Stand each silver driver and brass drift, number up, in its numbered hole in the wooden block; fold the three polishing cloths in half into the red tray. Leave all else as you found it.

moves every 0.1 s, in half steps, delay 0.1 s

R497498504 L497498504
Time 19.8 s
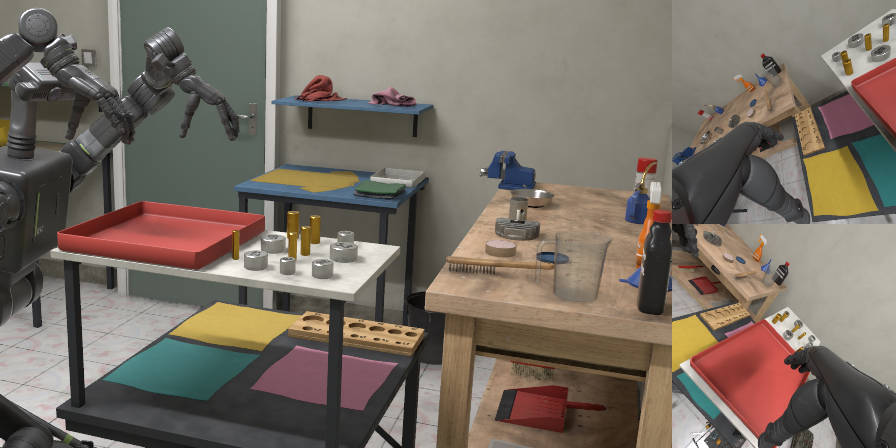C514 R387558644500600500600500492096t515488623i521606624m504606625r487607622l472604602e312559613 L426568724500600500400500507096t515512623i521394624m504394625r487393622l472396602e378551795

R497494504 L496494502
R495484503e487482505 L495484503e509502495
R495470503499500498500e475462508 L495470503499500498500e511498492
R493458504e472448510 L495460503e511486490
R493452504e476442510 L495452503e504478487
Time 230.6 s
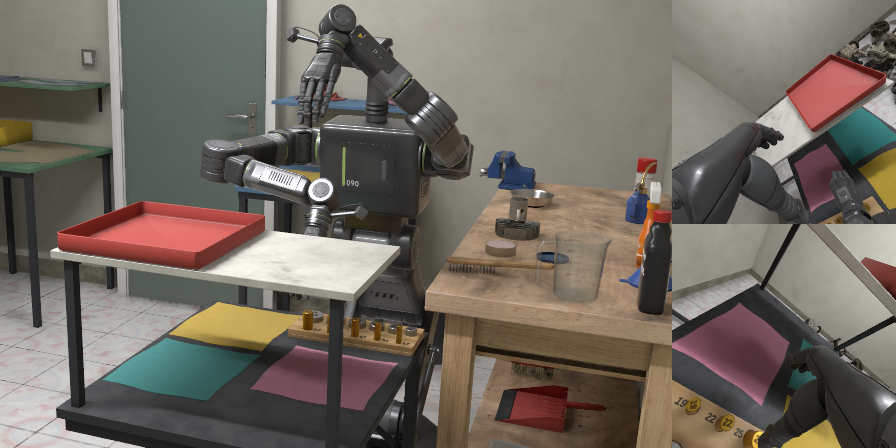C514 R491652701500600500468500405096t515487623i521606624m504606626r488607621l472604602e429590760 L489552698500600500532500595096t515512623i521394624m504394625r487393622l472396602e557554722

hold
hold
hold
hold
hold
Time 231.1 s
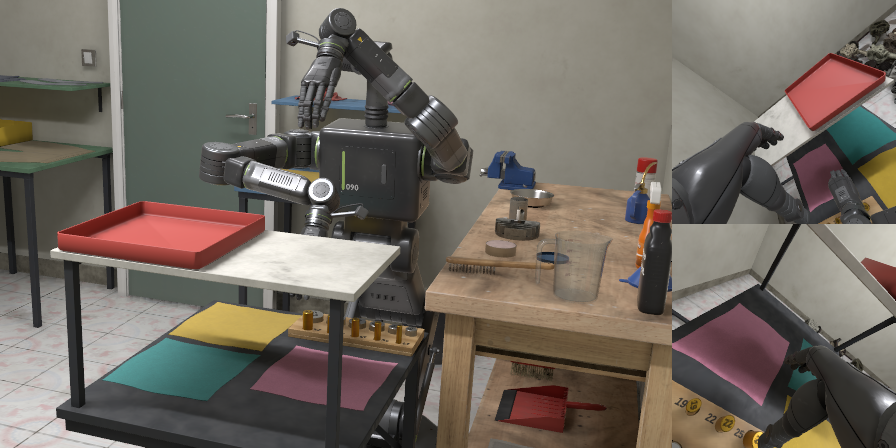C514 R491652701500600500468500405096t515487623i521606624m504606626r488607621l472604602e428591760 L489554698500600500532500595096t515512623i521394624m504394625r487393622l472396602e557556722

hold
R499500498500498500500t500507502i500496502m500496500r500495500l501497502 L512506498e520500494
R495500496r500494500 L526514493500502500500e541502488
R492500493500496500500t500506501i500495501m500496500r500494500 L540524486e559502483
R490500489500494500500t500503501i500498501m500501500l500498501 L550532483500504500500e573508480
R487502484500492500500t500507501i499496501m500499500 L561542479500506500500e592506481
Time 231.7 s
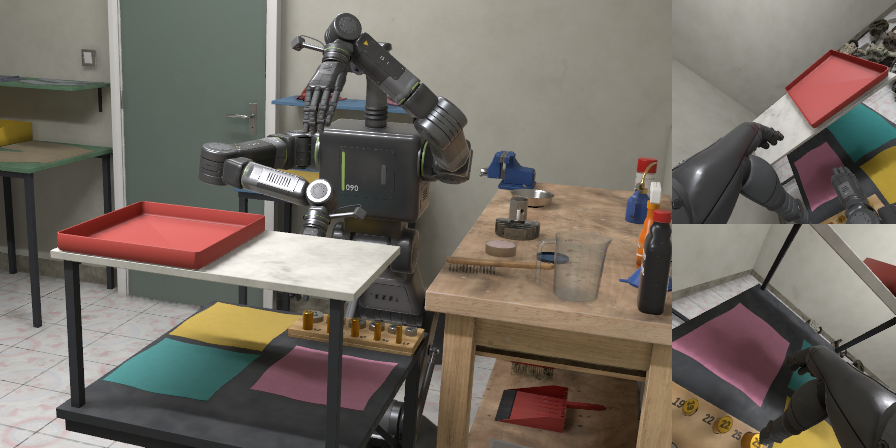C514 R490652700500600500470500405093t515494625i521601625m504602625r488601621l472601604e428591760 L493557696501600500532500595096t515512623i521394624m504394625r487393622l472396602e564556720

R486506482500492500500t500501500i499500500m500500499l500499501 L570548475500506500500e606506487
R486508482500492500500t500504500i500498500m500498500 L576552472501506502500e610506494
R487506480498494501500t500497499i500501499m500498500r500497500l500501500 L574552473501506502500e594522494
R487508480498494501500l500498501 L570554475500506500500e579538492
R487510480500494500500t500503500i500499500m500497500r500496500l500497502 L564558476500506500500r500502500l500501501e571544494
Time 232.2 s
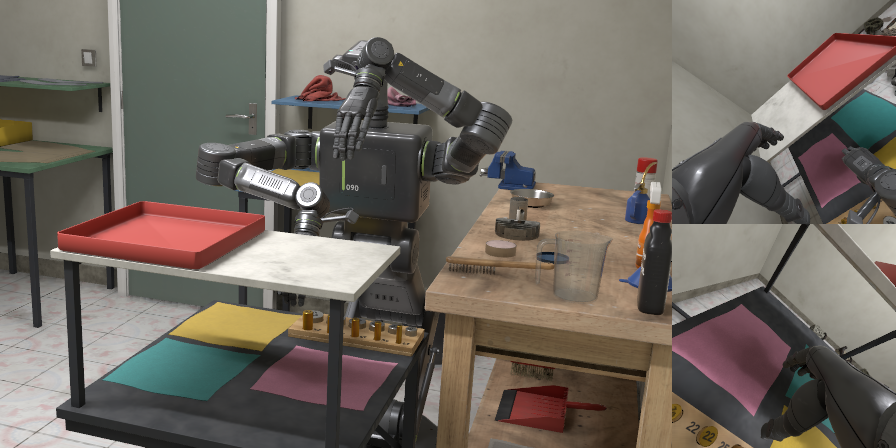C514 R487654695500600500476500403087t515498625i521599626m504601625r488600621l472599605e426592762 L509569690500600500537500593096t515512623i521394624m504394625r487393622l472396602e590558717

R487508480500496500500t500501500i500498500l500499500 L552564479500504500500t500495501i500503501m500501500e563546496
R487508480500496500500t500504500i500495500m500495500r500495500l500497502 L543572482500504500500t500498501i500502501m500502500r500502500
R487510480500496500500t500503500m500495500l500498501 L531580486500504500500t500493502i500504501m500504500r500503500l500502501
R490514481500496500500i500496500m500495500r500495500l500496502 L521588489500504500500t500485503i500509502m500507500r500505500l500504502
R489512479t500503500i500496500m500495500l500497501 L515590490500504500500t500497500i500503500m500504500l500502501
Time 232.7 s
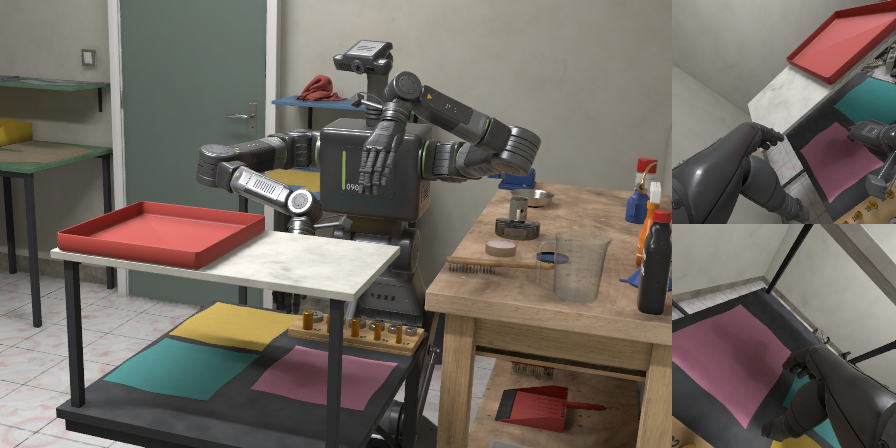C514 R483657689500600500480500402081t515500625i521595626m504596625r488594621l472595607e426593762 L523586684500600500541500591096t515509624i521396625m504395625r488395622l472397603e606571716

R489512479498496501500i500496500m500495500r499496500l500496501 L515590490500504500500t500497500i500497499m500501500r500504500l500503502
R490512481t500503500i500496500m500495500l500497501 L517590489500504500500t500488501i500501500m500503501r500503500
R491514482t500503500i500496500m500495500r500495500l500496501 L518590491500504500500t500500499i500495498m500505500r500504500l500499500e531542508
R493516481499498498500i500496500m500495500 L516590492500504500500t500501499i500500498r500504500l500502501
R491516482t500503500i500496500 L515588490500504500500i500499497m500504499r500505500l501504502
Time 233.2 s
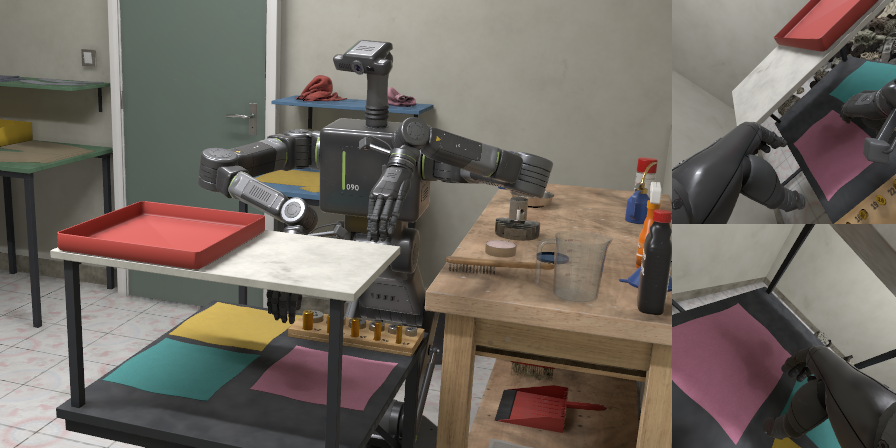C514 R480661683500600500483500401069t515504625i521589625m504588625r487587621l472589609e428596761 L528613681500600500545500589074t515494626i521408628m504402626r488402622l472401605e615585717

R491516482500498500500 L512588485500504500500t500500499i500503498m500504500r500504500
R491516482t500503500 L508588480t500491500i500497500l500504502
R493518483t500500499 L500586475500502500500t501477500i500505502m500508500r500503500l500504502
R492520484t500505500i500497500m500498500 L495584469t500498500i500503500m500504500r500505500e492532497
R493520486t500501500i500499500m500499500 L488582464t500503500i500506499m500504500l500504501
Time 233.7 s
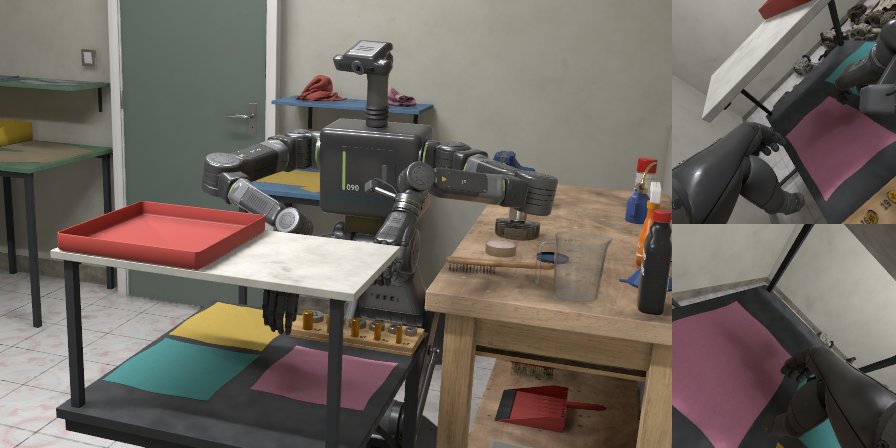C514 R479666678500600501485500401062t515508625i521585625m504584625r488585621l473587609e430599759 L531637676500600501548499588068t515491625i521406627m504409625r488408621l472407608e619596719

R493518486t500501500m500501500 L484580461t500497499i500498499m500503500r500504500l500503501
R494520485m500501500 L484580461t501481498i500503501m500506500
R494522485 L483580459t500500499i500502500m500503500r500503500l500501499
R493520486 L483578455i500501499
R493518486 L483574455m500499500e459530490
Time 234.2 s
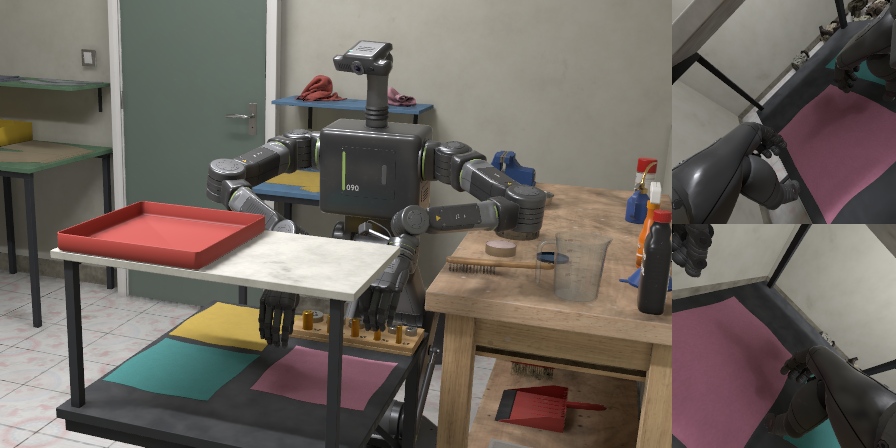C514 R477672673500600501485501401060t515509624i521584625m504584625r488585621l473587609e433602758 L528659665500600501548499588050t516479624i521413627m504417625r488414621l473414610e612605717

R494518489 L485564458i500502499e460524492
R495516491 L485554463i500504500
R496510493 L488538472
R498508496 L491528482
R499502498 L495512491
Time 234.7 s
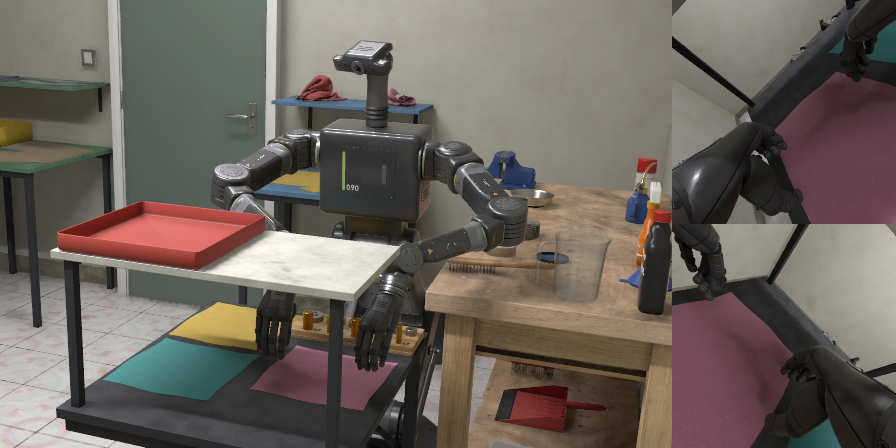C514 R476677670500600500485500401060t515509624i521584625m504584625r488585621l473587609e436605757 L524676654500600501548499588060t515490624i521415625m504416625r488415621l474417611e603612715

hold
hold
hold
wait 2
R495498503 L499496503
hold
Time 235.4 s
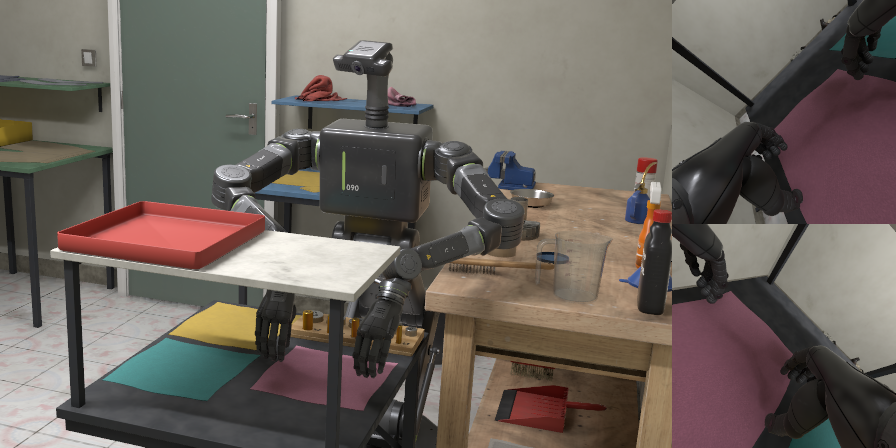C514 R476677669500600500485500401060t515509624i521584625m504584625r488585621l473587609e436606756 L523677653500600501548500588060t515491624i521416625m504416625r488415621l474417611e601613715

L499494503
hold
hold
R501502502 L499502503
R501506502 L499508503
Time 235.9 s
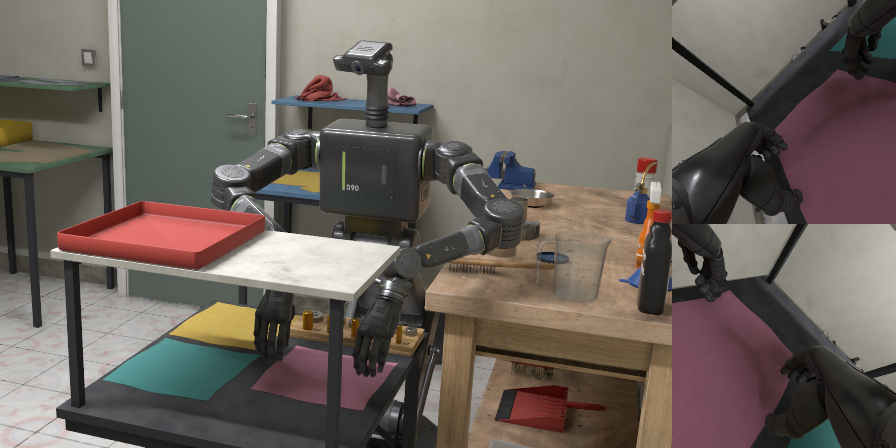C514 R475677669500600500485500401060t515509624i521584625m504584625r488585621l473587609e436606757 L523677653500600501548500588060t515491624i521416625m504416625r488415621l474417611e601613715

R499514503 L499514503
R497516504 L499518503
R499520503 L499520503
R499518503 L499518503
R499516503 L501514502
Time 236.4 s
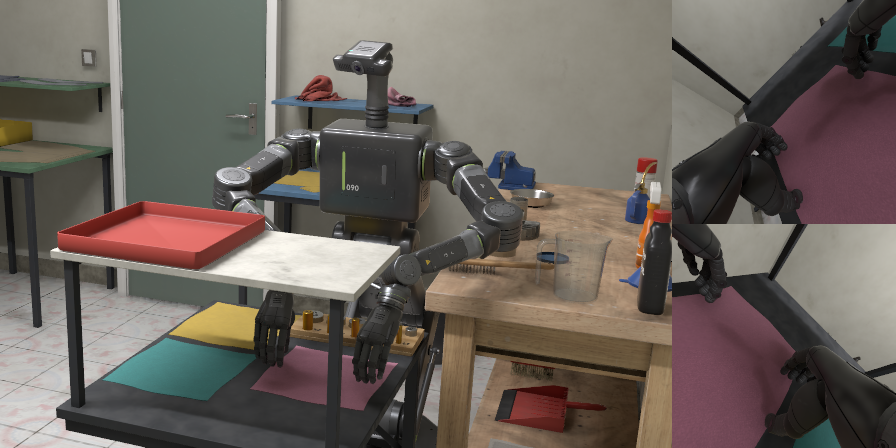C514 R475681669500600500485500401060t515509624i521584625m504584625r488585621l473587609e437608757 L523681653500600501548499588060t515491624i521416625m504416625r488415621l474417611e600615716

R499510503 L499510503
hold
hold
hold
R501500502 L501502502
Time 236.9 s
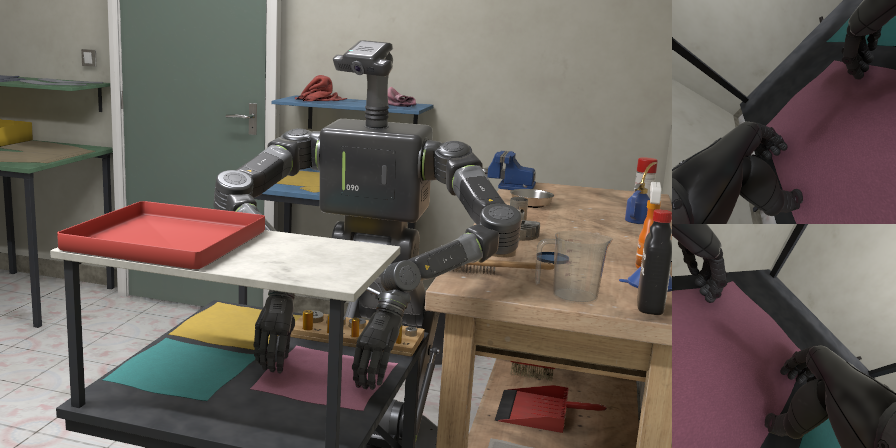C514 R475684669500600500485500401060t515509624i521584625m504584625r488585621l473587609e438609757 L523684653500600501548500588060t515491624i521416625m504416625r488415621l474417611e600616716

R501504502 L501506502
R499504503
hold
L499498503
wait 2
R501500502 L499502503
R500504500 L499504503
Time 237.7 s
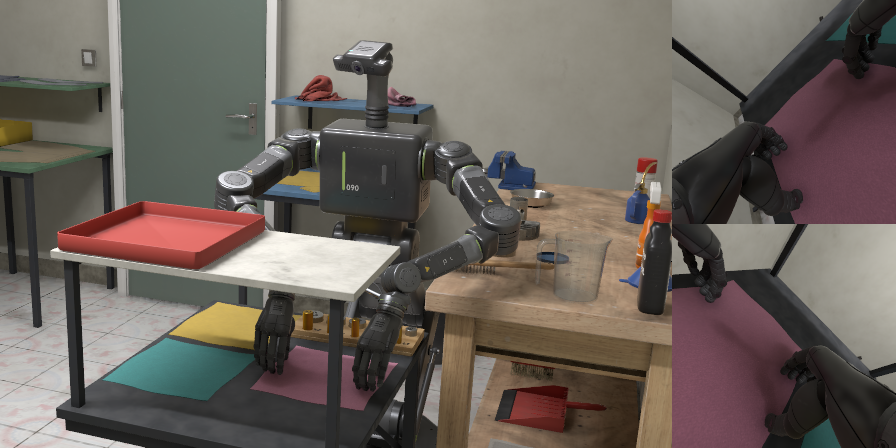C514 R475685669500600500485500401060t515509624i521584625m504584625r488585621l473587609e438610757 L524685653500600500548500588060t515491624i521416625m504416625r488415621l474417611e600617716

L499504503
R499502503 Lm500499501
Rt500501500
hold
Rt500503500i500498500m500499500r500498500l500498500 Lt500498501m500499501r500503500l499495498
Rt500508500i500497500m500498500r500494500l500494500 Lt500494500i500503500m500501500r500506500l499501498
Rt501515499i500493500m500496500 Lt500489500i500505500m500502500l499503498
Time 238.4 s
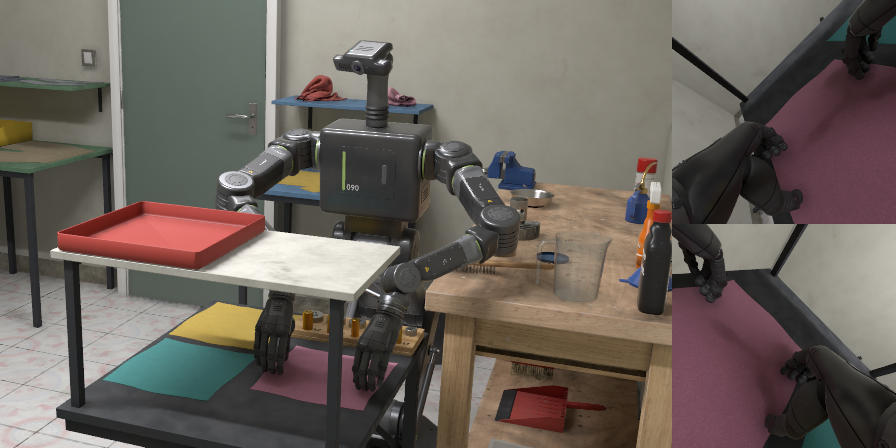C514 R475685669500600500485500401060t515509624i521583625m504584625r488584621l473585609e438610756 L523685653499600500548500588059t515491624i521416625m504417625r488417622l474416611e599617716

Rt501520498i500491499m500494499r500495500l500496500 Lt501485499i500507500m500503500
Rt501517498r500496500l500497500 Lm500504500r500503500l499502499
Rt500508499i500495499m500494500r500494500l500494500 Lt500493499m500505500r500504500l500503500
Ri500497500r500494500l500494500 Lt500498500r500504500l500503500
Rt500498500i500499500r500498500l500498500 Lt500503500i500501500r500501500l500501500
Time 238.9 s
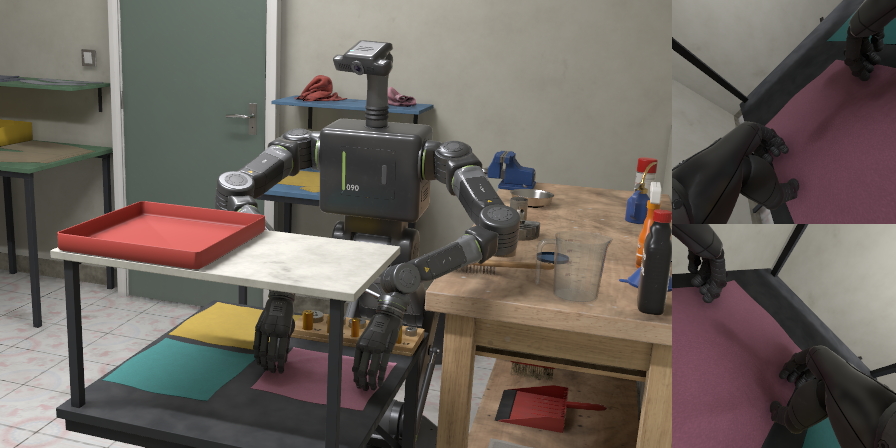C514 R475686669500600500485500401036t516525623i521575625m504578624r488576621l472578609e438610756 L523685652499600500548500588042t516477624i521422625m504418625r488423622l472421609e599617716

Rt500493501i500504500m500501500r500504500l500504500 Lt500506501i500499500m500502500r500497500l500497500
Rt499489501i500507500m500502500r500507500l500507500 Lt500508501i500498500m500501500r500495500l500495500
Rt499489501m500503500r500506500l500506500 Lt499508501
Rt499489501i500503501m500503501 Lt499507500i501498500m501502500
Rt500490501 Lt499508500
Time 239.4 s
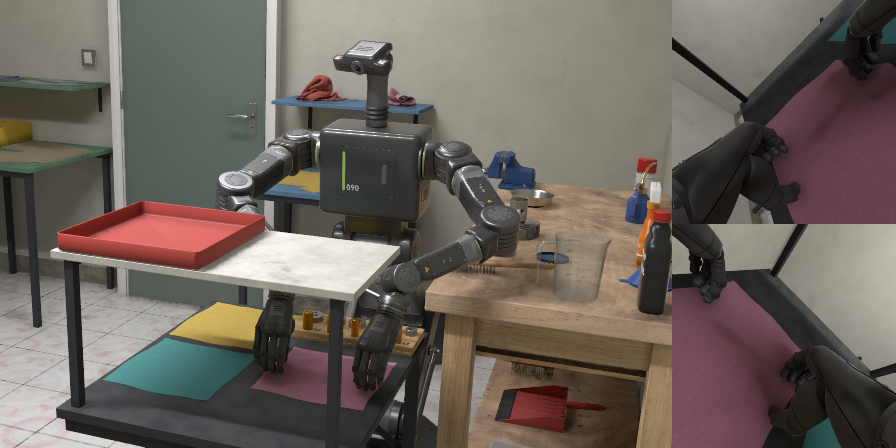C514 R475685669500600500485500401046t515519624i521579625m504579625r488580621l472582610e438610756 L523685652499600500548500588048t515482624i521421625m504418625r488420622l473418609e599617716

Rt500491501m500502501
Rt500497501i500498500m500499501r500498500l500499500 Lt500502500i500502500m500503500r500502500l500502500
Rt500505500m500499500r500494500l500494500 Lt501495500m500501500r500505500l500505500
Rt501511498i500495499m500498499 Lt501485499i499506500m500503500
Rt501516497i500494499m500496499 Lt502477496i499510498m500506499
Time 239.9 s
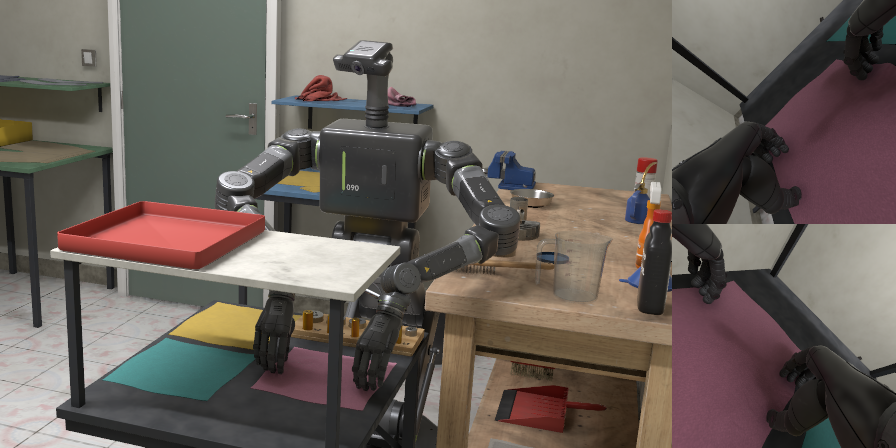C514 R475685669500600500485500401050t515514625i521579626m504579626r488578621l472580610e438610756 L523685652499600500548500588052t515487624i521421625m504418625r488422622l473420609e599617716

Rt501518497i500493499m500495499 Lt502473494i500513498m500508499r500502500
Rt501516497i500492499m500494499r500498500l500498500 Li500511498m500510499r500504500l500504500
Rt500507499i500495500r500496500l500496500 Lt499516503i500494501m500505501r500499500l500499500
Rt500500501i500498500m500495500r500495500l500495500 Li500490502m500504501
Rt499495502r500495500l500495500
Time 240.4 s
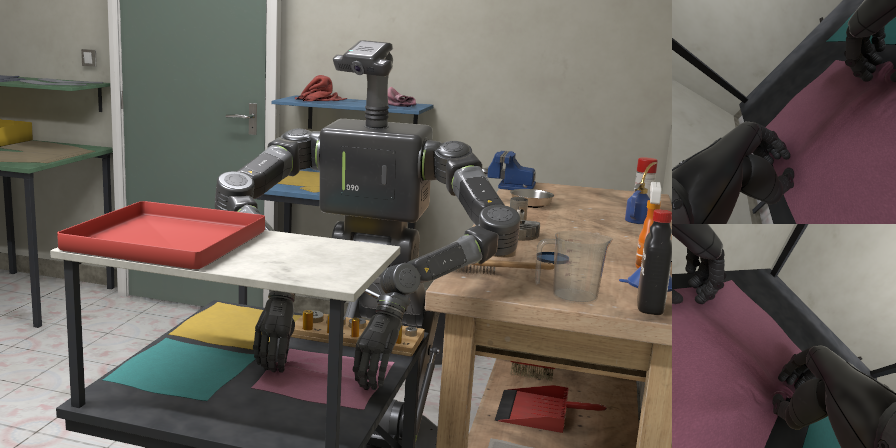C514 R475686669500600500485500401022t516534621i521570625m504573624r488572621l472574610e438610756 L523685652499600500548500588027t516469622i521430624m504423625r488426622l472424609e599617716

Rt499494502m500498501
Ri500499500r500497500l500497500 Lm500504500
R499498503 L499498503500500500500
hold
hold
L501498502
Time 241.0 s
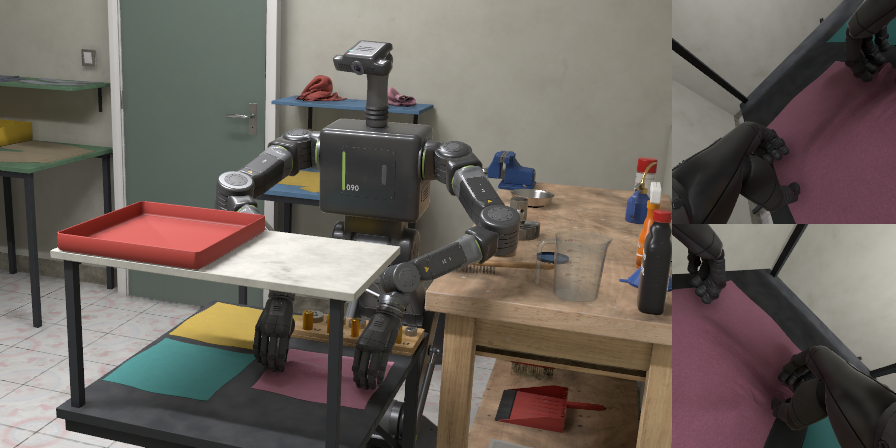C514 R475685669500600500485500401027t515529623i521570625m504572625r488566621l472569610e438610756 L523685653499600500548501588042t515482624i521424626m504426626r488424622l472422609e599617716

hold
Rt500501500i500499500m500498500 Lt500498500i500503500m500504500r500502500l500503500
R499500503t501509498i500495499m500496499 L501500502t500495500i500506500m500506500r500505500l500506500
Rt502518494i500490498m500493498r500499500 L499502503
Rt502523492i500487497m500491498l500499500 Lt500496500i500506500m500506500r500505500l500506500
R501500502i500488497m500493498r500498500l500497500 Lt500496500i500506500m500506499r500505500l500505500
Rt501510496i500491498m500495499r500497500l501496500 Li500506500m500501499r500505500l500505500
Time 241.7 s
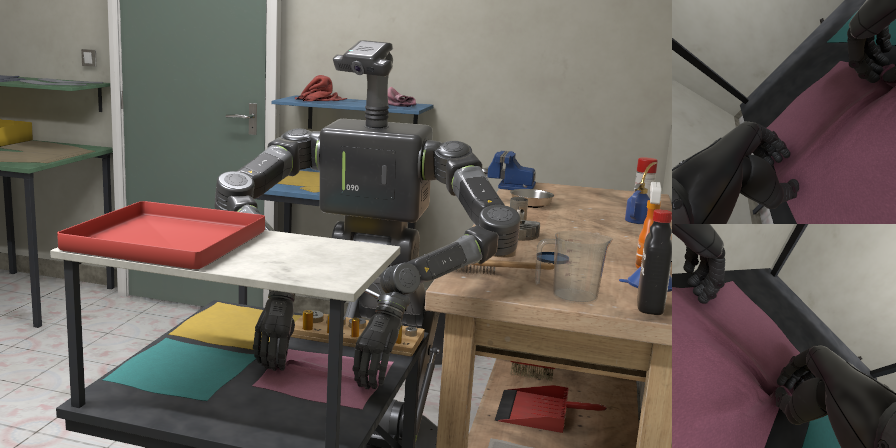C514 R475686669500600500485500401005t517544619i521562623m504566624r488566621l472568610e438610756 L523685652499600499548501588033t515478624i521430626m504429626r488429622l472428609e599617716

Ri500492498m500495499r500496500l501496500 Lt500496500i500506500r500505500l500505500
R499500503t501507497m500494499r500496500l500497500 Lt500496500i500506500r500505500l500505500
Rt501507498i499492498r500497500l500497500 L501502502t500495500i500507499r500505500l500505500
Ri499492498m500495499r500497500 Lt500495500i500509499r500505500l500505500
Rt501508497i499491498m500494499l500497500 Lt500495500i500503499r500505500l500505500
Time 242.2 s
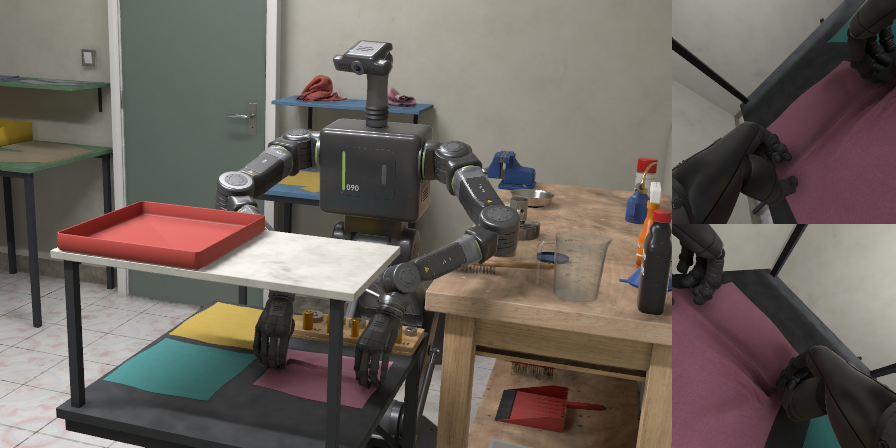C514 R475685669500600500485500401000t517550618i521558623m504562624r488560621l472563610e438610756 L523685652499600500548501588024t515472624i521437626m504430625r488438622l472437609e599617716

Rt501509496i500491497m501493498r500497500 Lt500495500r500505500l500505500
Ri500490497m501493498l500497500 Lt500495500r500505500l500505500
Rt501510495i500490496r500498500 Lt500494500r500505500l500505500
Rm500492497r500498500 Lt500494500r500505500l501505500
Ri499489496l500499500 Lt500493499r500505500l501505500
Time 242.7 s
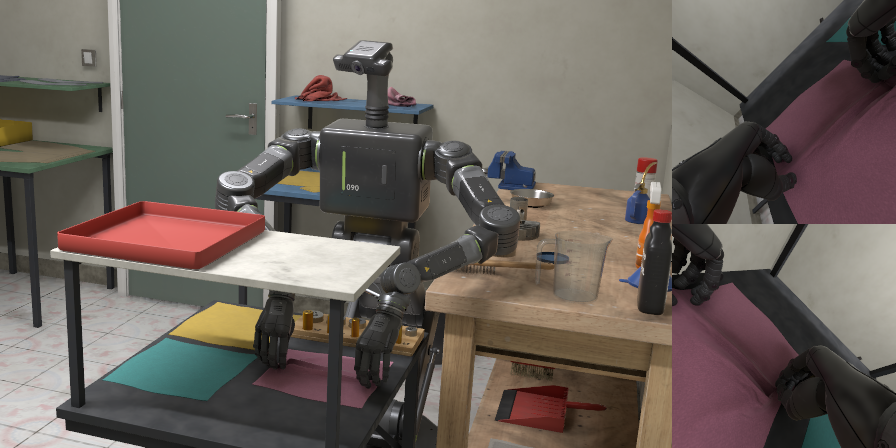C514 R475685669500600500485500401000t517550618i521557624m504561625r488557621l472559610e438610756 L523685653499600500548500588018t515468625i521439625m504430625r488445622l472445609e599617716

Rt501511495 Lt500492498i500503499m500501500r500494500l500496500
Lt501481493i500509497m500505499r500493500l500492500
Rl500499500 Lt503472488i499514495m500507498
Rr500499500 Lt503475488i499513495m500507498
Lt503483491
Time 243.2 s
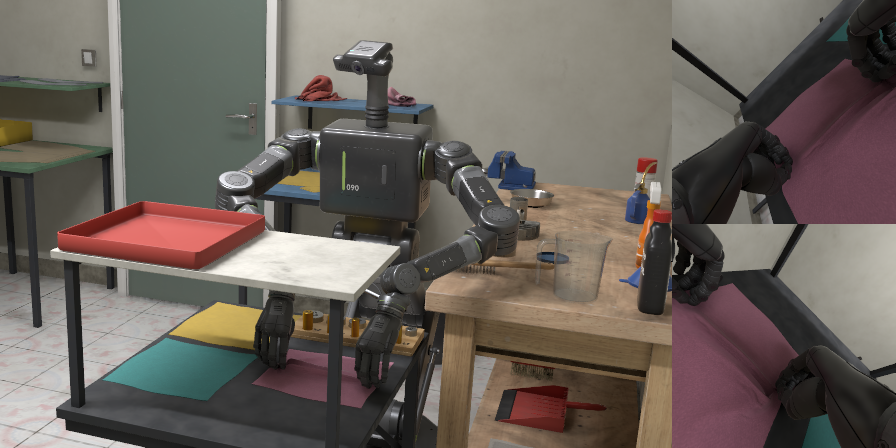C514 R475685669500600500485500401000t517550619i521557624m504560625r488556621l472558610e438610756 L523685652499600500548500588000t515454621i521445624m504433624r488441622l472440609e599617716

Lt503486493
Lt501508504i500501501m500501502r500505500l500505500
Rt501511495 Lt501508505
Lt501506504m500501502r500506500l500505500
Ri499488495m501492497 Lt501500502i500503501m500504501r500506500l500505500
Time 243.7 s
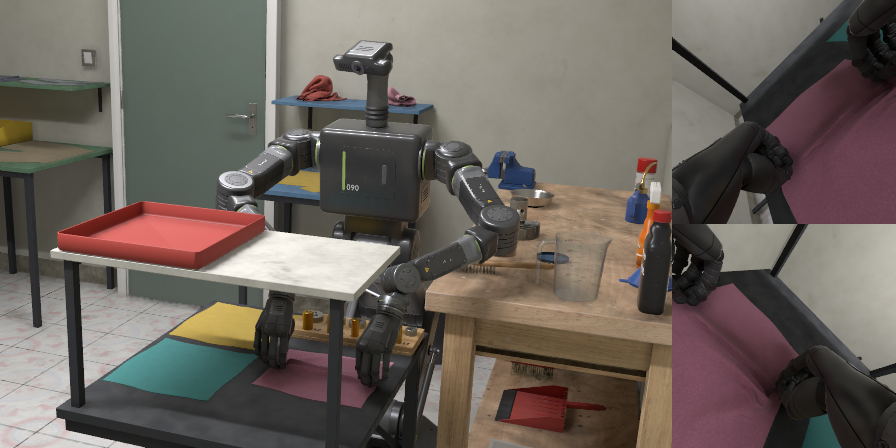C514 R475685669500600500485500401000t517550619i521557624m504560625r488555621l472557610e438610756 L523685652499600500548501588001t515458624i521445625m504438625r488445622l472443609e599617716

Rl500499500 Lt500497500i500504500r500506500l500505500
R499500503t501512494 L499498503t500496500i500505500m500505500r500506500l500505500
R499494503 L500494504t500495500i500506499l501504500
R499490503 L500490504i500506498m500501499
R498486501m500492497 L501486502t502490496i500507497m500503498r500499499l501500500
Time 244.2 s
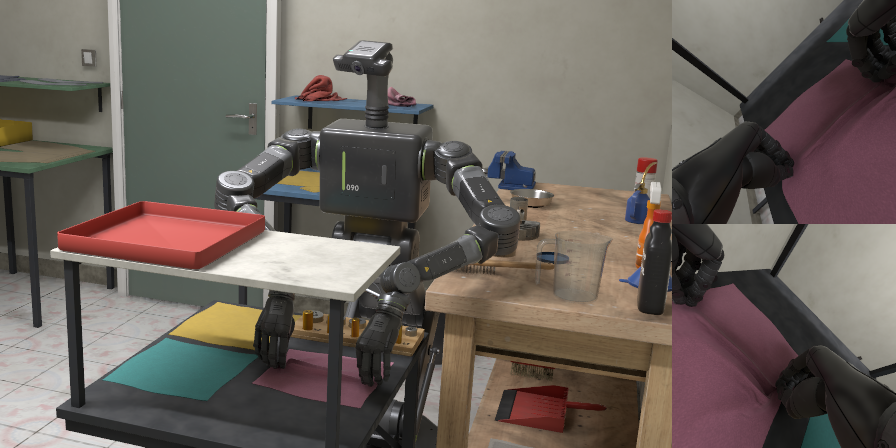C514 R475685669500600500485500401000t517551619i521557624m504560625r488555621l472556610e438610756 L523685653499600500548500588000t514457625i521447626m504442626r488452622l472450609e599617716

R498484501r500499500 L500482500t503477491i499514495m500507498r500500499l500501500
R499484503 L498482501t505468485i498519492m501510497
R501484502 L497484504
R499486503i499487495 L499484503m501507497
R499488503 L499488503t506473487i498518492
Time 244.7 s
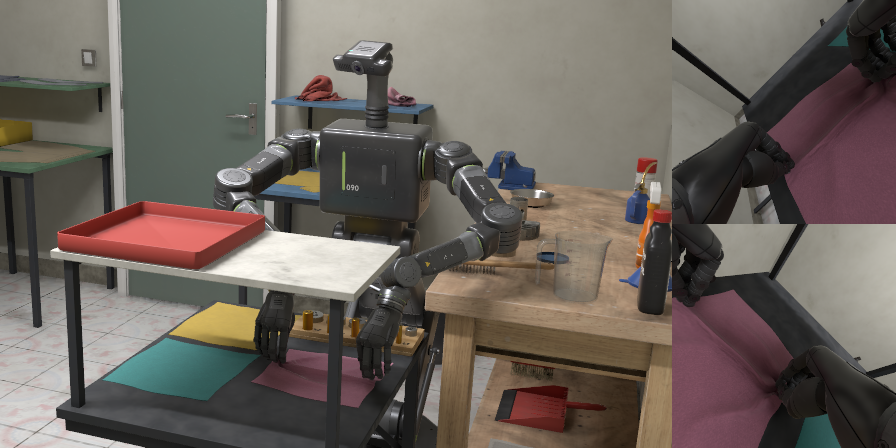C514 R475681669500600500485500401000t516551618i521557624m504556624r488554621l472556610e437608756 L523681653499600500548500588000t512451624i521449626m504446625r488453621l472451609e600616716

Lt503503501i500502499m500501500r500498501l500499500
Ri500487495l500499500 Lt503506501i500501500r500496500l500496500
Lt502505500i501500500m499500500
Lt502499498i500503499m500501500r500498500
Rt502512495 Lt502497498
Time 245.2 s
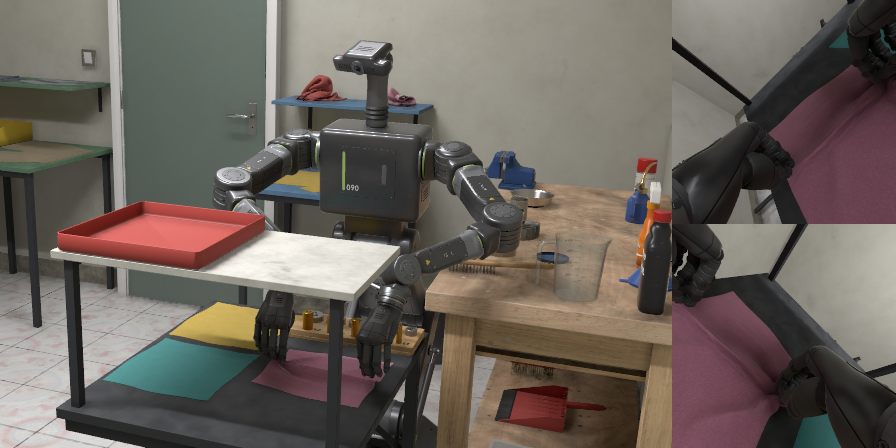C514 R475681669500600500485500401000t516551618i521557625m504556624r488554621l472556610e437607757 L523681653499600500548500588000t513456624i522448626m504446625r488450621l473449609e601615716

hold
Ri499487495m501495498r500499500 Lt502502500i500498500m500497500r499496501l499496501
Rt502512494i499486495m501494498 Lt501518502i501484502m500484501r499483502l497484503
Rl501499500 Lt501534501i501467501m500473501r500472501l499468501
Ri499485494r500499500 Lt501535500i500464500m500471500r500472500l501473500
Rt502513493m500494497 Li499477498r501482499l502482497
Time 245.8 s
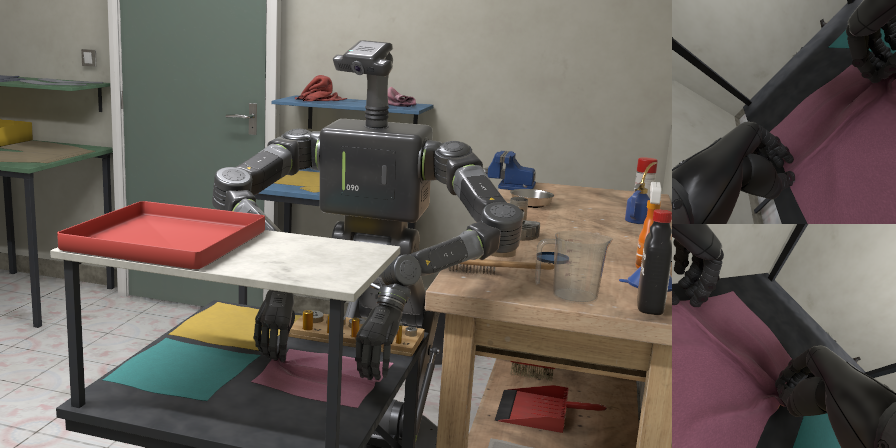C514 R475681669500600500485500401000t516552619i521558625m504556624r488553621l472555610e437607757 L523681653499600500548500588024t514472625i523434628m504432626r487434623l469431612e601615716

Lt501510499i498491498m500490499r501489499l502490497
Lr500493499
hold
hold
hold
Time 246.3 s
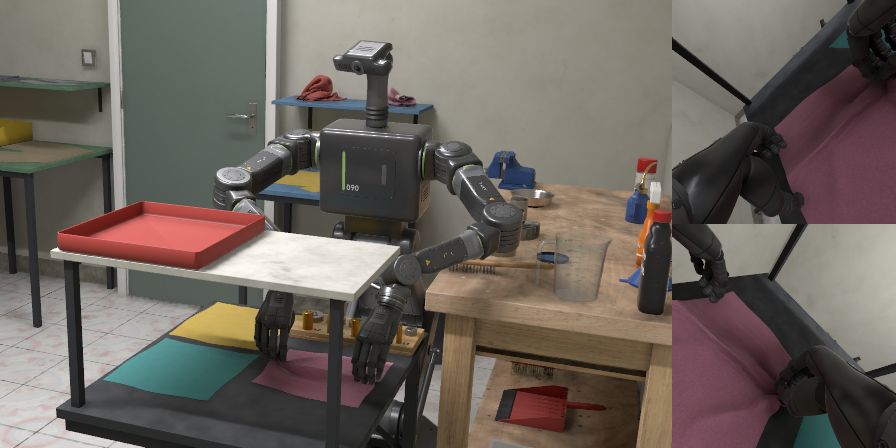C514 R475681669500600500485500401000t516552619i522557625m504555624r488552621l473554610e437607757 L523681653499600500548500588068t515495624i521412625m504412625r487412622l472410609e601615716

L498498501
L498500501
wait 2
L499498503
L497500504
hold
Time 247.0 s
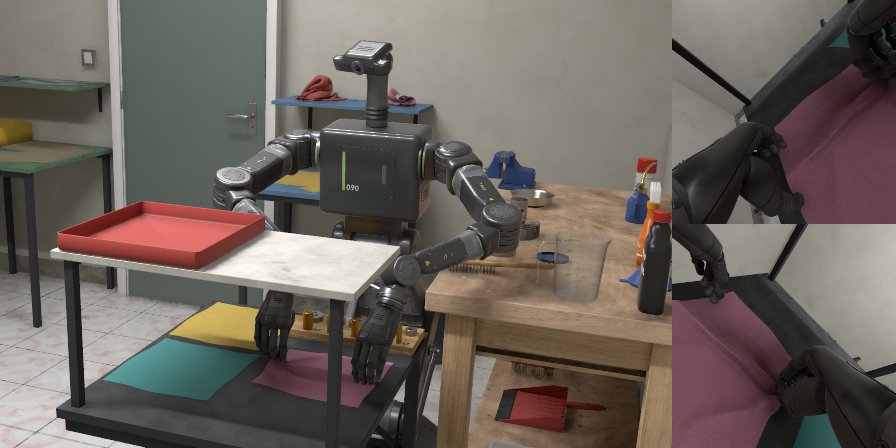C514 R475681669500600500485500401000t516552619i522557625m504555624r488552621l473554610e437607757 L523681652499600500548500588068t515495624i521411625m504412625r487411622l472410609e600616716

L499500503
hold
L499500503
hold
hold
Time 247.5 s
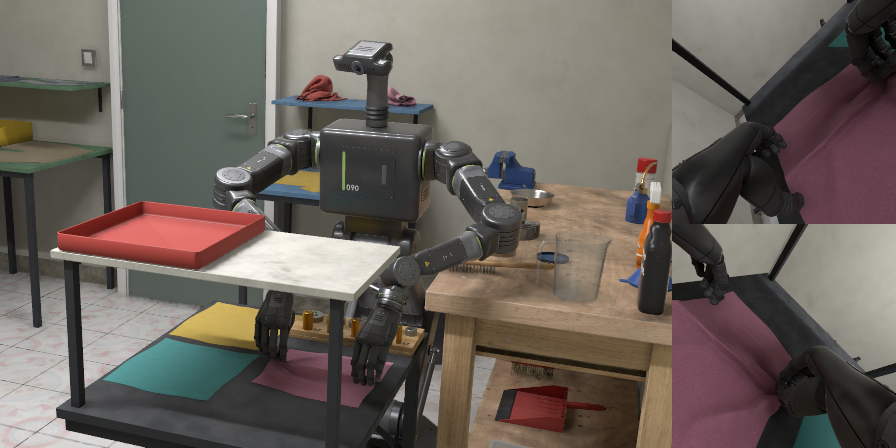C514 R475681669500600500485500401000t516552619i522557625m504555624r488552621l473554610e437607757 L523682653499600500548500588068t515495624i521411625m504412625r487411622l472410609e600616716

L498498501
hold
L497500504
hold
L499500503
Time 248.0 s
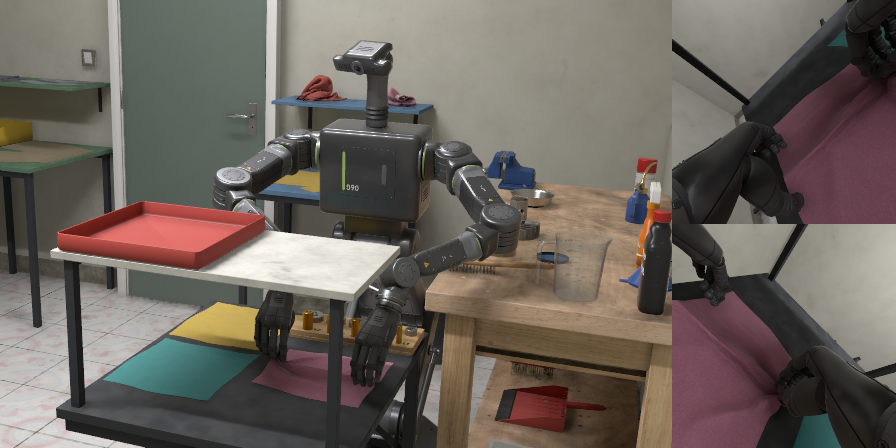C514 R475681669500600500485500401000t516552619i522557625m504555624r488552621l473554610e437607757 L522682653499600500548500588068t515495624i521411625m504412625r487411622l472410609e600616716

hold
L499500503
hold
L499502503
L498506501
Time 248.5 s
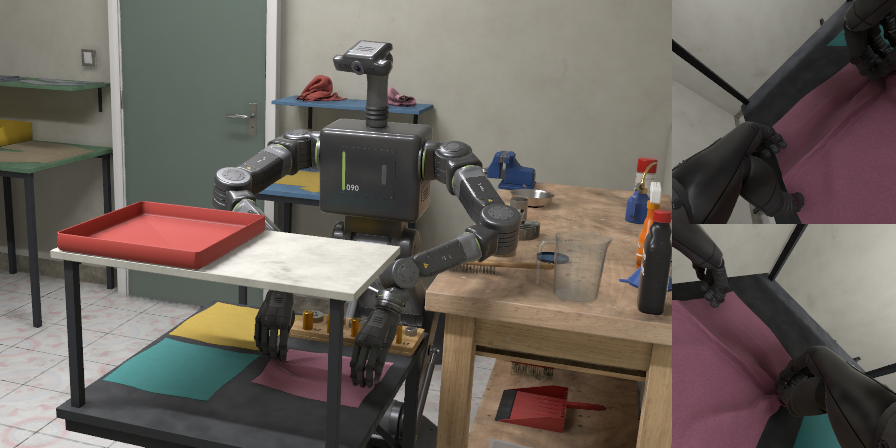C514 R475681669500600500485500401000t516552619i522557625m504555624r488552621l473554610e437607757 L522683653499600500548500588068t515495624i521411625m504412625r487411622l472410609e600616716

L498510501
L499510503
L501506502
L501502502
L501502502
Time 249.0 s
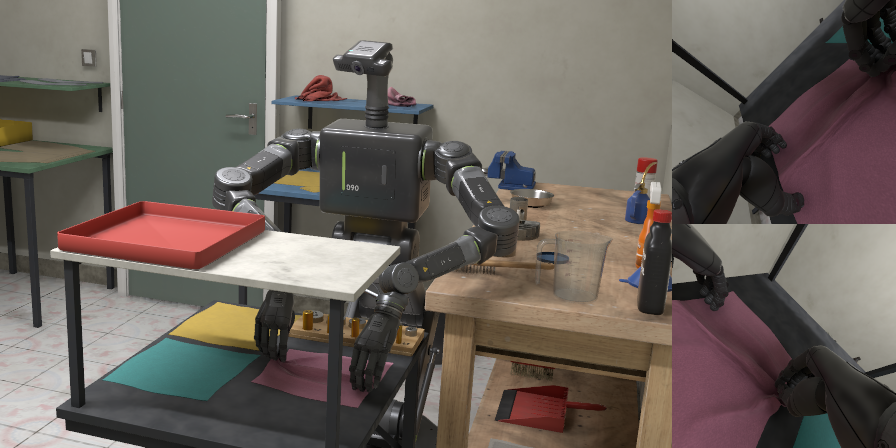C514 R475681669500600500485500401000t516552619i522557625m504555624r488552621l473554610e437607757 L522685653499600500548501588068t515495624i521411625m504412625r487411622l472410609e599618716

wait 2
Lm500499500
Lt500498500i500502500m500501500r500502500l500502501
Lt500493500r500506500l500506501
Lt500489500i500504500m500502500
Lt500487500i500504500m500503500
Lt501487500i500506500m500505500r500503500l500502499
Lt501487499i500506500m500506500r500503500l500502499
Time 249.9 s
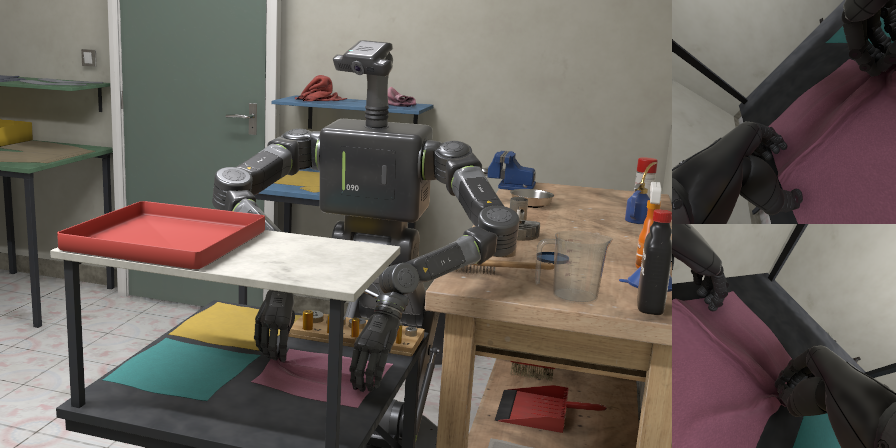C514 R475681669500600500485500401000t516552619i522557625m504555624r488552621l473554610e437607756 L522685653499600500548501588060t515489624i521415625m504412625r487417622l472416610e599618716

Lt501492499i500504500m500506500r500504500l500503500
Li500503500m500506500r500505500l500504500
Lt500499500m500506500r500505500l500505500
Lr500505500l500504500
Lt499501501l500503500
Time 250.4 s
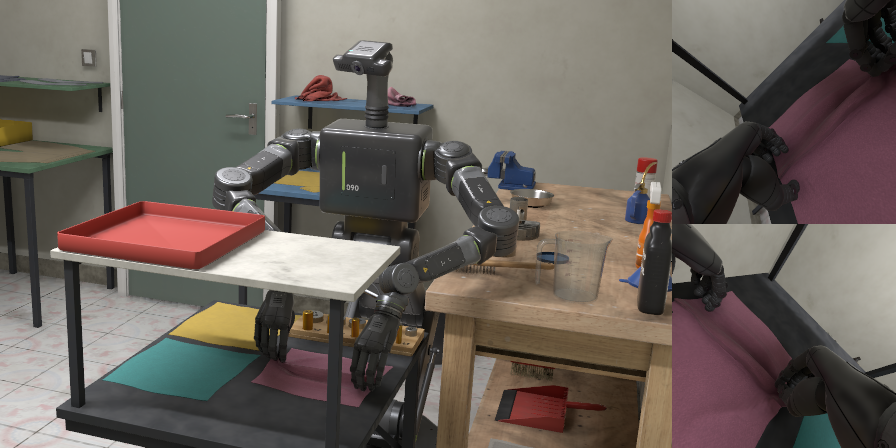C514 R475681669500600500485500401000t516552619i522557625m504555624r488552621l473554610e437607756 L522685652499600500548501588045t516479623i521421625m504418625r487423622l472421609e599618716

hold
Lt499503500m500502500r500499500l500499500
Lt500506500i500499500m500501500r500495500l500495500
Lt500508500i500498500m500499500r500494500l500494500
Lt500507501l500495500
Lt500506500
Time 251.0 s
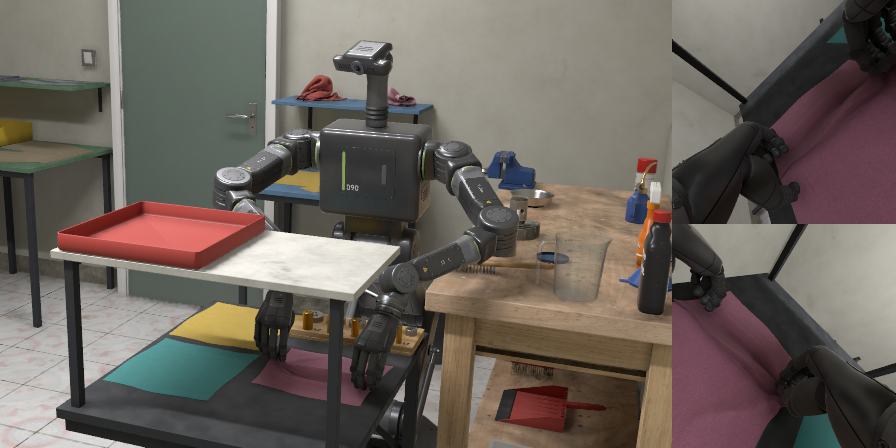C514 R475681669500600500485500401000t516552619i522557625m504555624r488552621l473554610e437607756 L522685652499600500548501588045t515481624i521421625m504420625r487423622l472420609e599618716

Lt500504501i500501500m500502501r500501500l500501500
hold
Lt500499500i500503500m500503500r500503500l500503500
Lt500493499m500502499r500505500l500505500
Lt501483497i500508499m500504499l500505500
Lt502474495i500512498m500507499r500504500l500504500
Lt502475494i500513498m500508499r500503500l500503500
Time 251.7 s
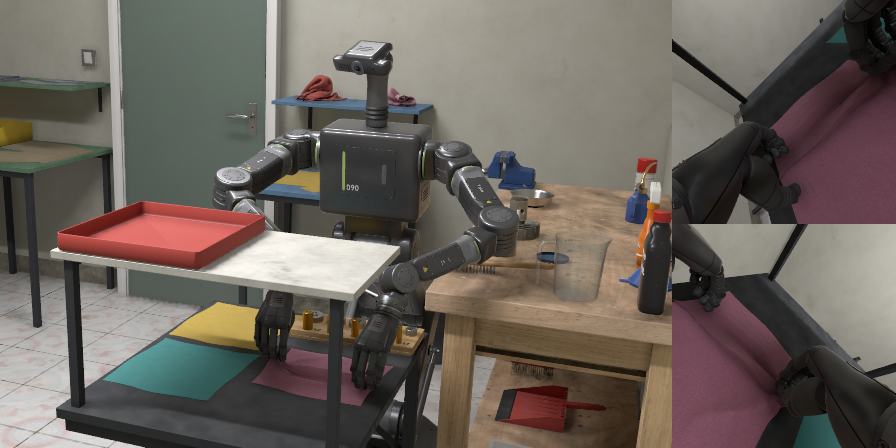C514 R475681669500600500485500401000t516552619i522557625m504555624r488552621l473554610e437607756 L522685652499600500548501588043t515480624i521424625m504422625r487425622l472423609e599618716

Lt501486497m500509499r500505500l500505500
L500500504t498519504i500492502m500501501r500499500l500499500
hold
hold
Li500495500m500498501
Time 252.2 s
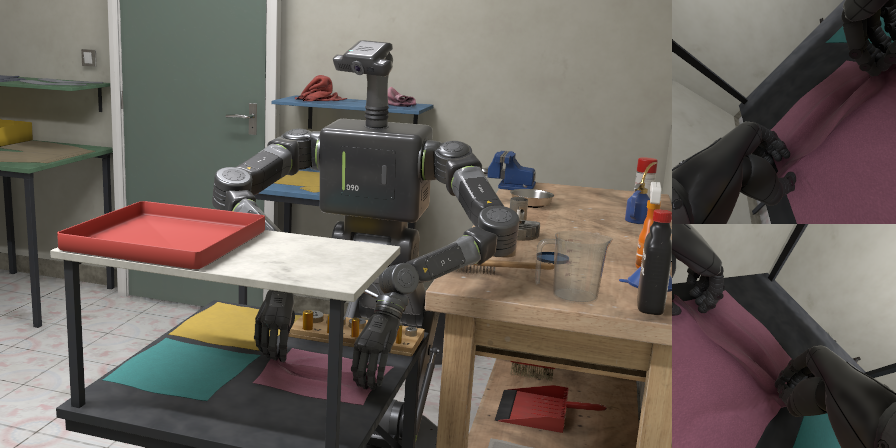C514 R475681669500600500485500401000t516552619i522557625m504555624r488552621l473554610e437607756 L522685653499600500548501588030t515473623i521430625m504427625r487427622l472425609e599618716

Lt500505501
L499498503500500500500i501497500
Li500499500m500497501
Lt500504500i500501500
Lt500504500
Lm499497500
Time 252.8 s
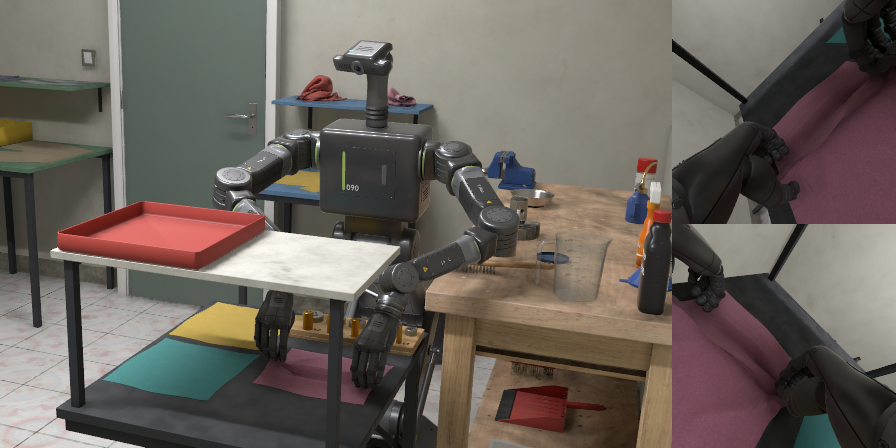C514 R475681669500600500485500401000t516552619i522557625m504555624r488552621l473554610e437607756 L522685653499600500548501588039t515480625i521425625m504426625r487426622l472424609e599618716

hold
Lt501502500
Lt501500500m500499500r500503500l500503500
L500500500t501489498i500505499m501503499r500505500l500505500
Lt502479496i500510498m501506499
Lt503470492i500514497m500508498
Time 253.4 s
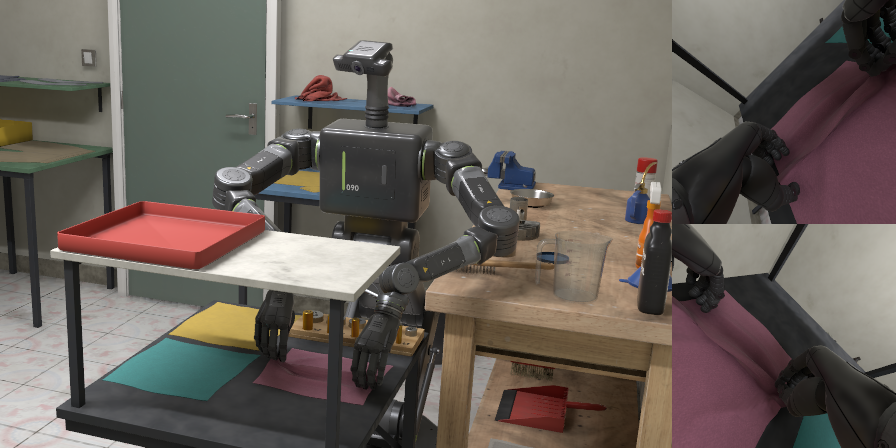C514 R475681669500600500485500401000t516552619i522557625m504555624r488552621l473554610e437607756 L522685653499600500548501588036t515478624i521428625m504426625r487429622l472427609e599618716

Lt502477493i500512498m500508499r500503500l500503500
Lt501486495i500510498m500508499r500505500l500505500
Lt500496500i500505500m500506500r500506500l500506500
Lt500500501i500504500r500506500l501505500
L499498503t499502502m500503500r500505500l501505500
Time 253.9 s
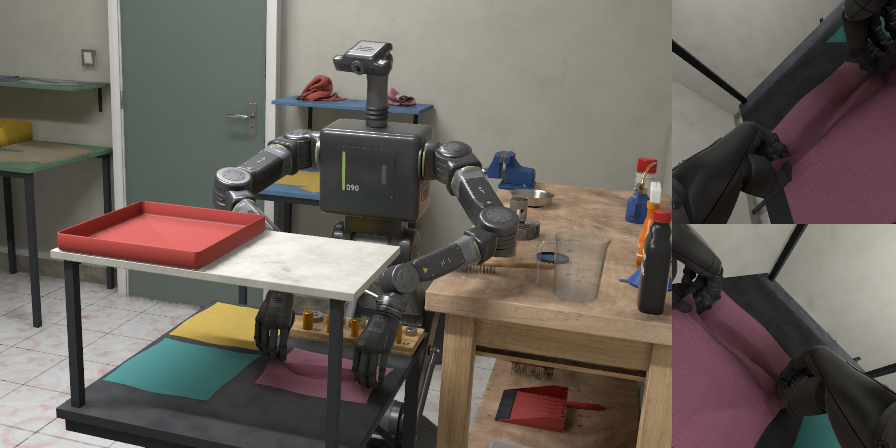C514 R475681669500600500485500401000t516552619i522557625m504555624r488552621l473554610e437607757 L522685652499600500548501588002t517454618i521440623m504436623r487435622l472433609e599618716

Lt499504502i500503499r500504500l500504500
Lt499505503i500502500m500501501r500503500l500504500
Lt499502502m500501501r500503500
Lt500496499i499504499m500502500l500502500
Lt501492497i499505498m500504499r500502500l500502500
